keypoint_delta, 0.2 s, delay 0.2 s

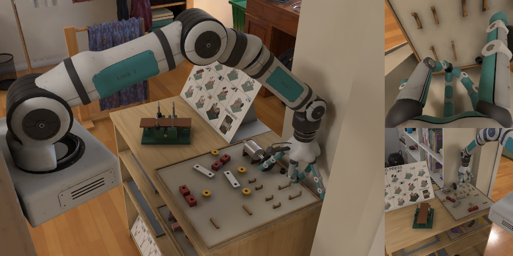R 314 785 911, 0 100 0, 64 0 77, 11, tips 0 -14 146, 103 -34 138, 8 11 146, -8 11 146, -101 -33 139. Base. Camera 842, 0 55 83, 100 1 0

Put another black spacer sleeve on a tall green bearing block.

R438457542510501508489500494t500515491i493502505m491489492r509489492l506502504
